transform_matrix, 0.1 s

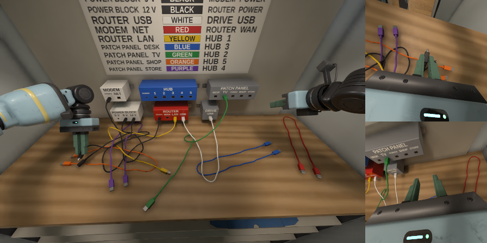R 588 -351 221, 76 8 -64, 10 -100 -1, 34. L 486 374 84, -64 -3 -77, -5 100 0, 11. Base. Head 0 40. Camera 187 -1 479, 76 0 -64, 0 -100 0
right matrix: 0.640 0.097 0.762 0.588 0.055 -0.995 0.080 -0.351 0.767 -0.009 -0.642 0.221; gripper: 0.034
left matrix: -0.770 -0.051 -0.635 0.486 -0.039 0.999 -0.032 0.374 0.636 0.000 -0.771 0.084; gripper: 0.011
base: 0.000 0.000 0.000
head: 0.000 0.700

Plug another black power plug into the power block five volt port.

right matrix: 0.640 0.097 0.763 0.588 0.056 -0.995 0.080 -0.351 0.767 -0.009 -0.642 0.222
left matrix: -0.775 -0.307 -0.552 0.493 -0.248 0.952 -0.182 0.371 0.581 -0.004 -0.814 0.112; gripper: 0.000
